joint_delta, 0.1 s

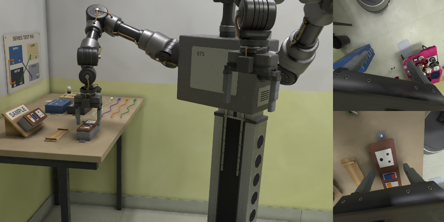R joints -38 120 8 125 -49 1 104, 360 -479 59, 0 0 -100, -56 83 0, 80. L joints 142 33 -135 92 -78 41 137, 526 353 324, 0 0 -100, 0 100 0, 110. Torso joints 677. Base. Camera 1328 753 523, -75 -61 -25, -64 77 3

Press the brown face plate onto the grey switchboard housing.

R579509486516465547509500 L500501500501500500500500 B500500500
